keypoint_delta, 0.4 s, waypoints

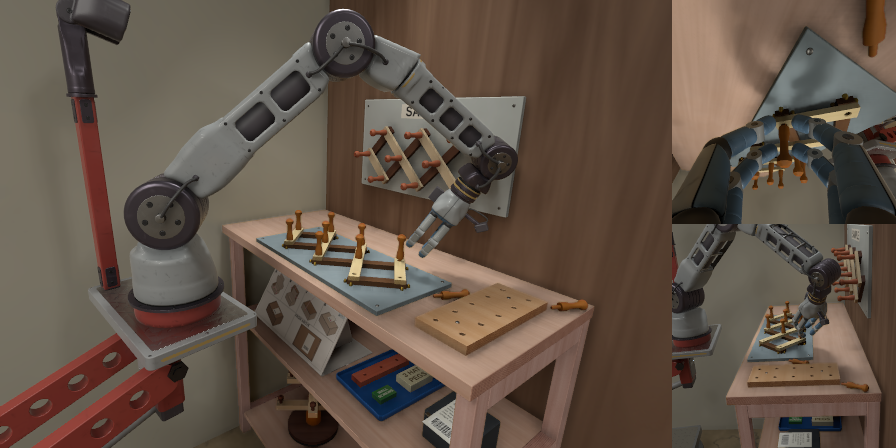R 203 289 849, -49 84 21, -39 0 -92, 16, tips 18 -16 146, 18 16 146, -18 17 147, -18 -16 147. Base. Camera 371, 1 28 96, 100 -2 0

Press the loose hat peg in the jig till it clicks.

R448451523569532457579532482t500506500i500492500m500492500r500508500 B500500500
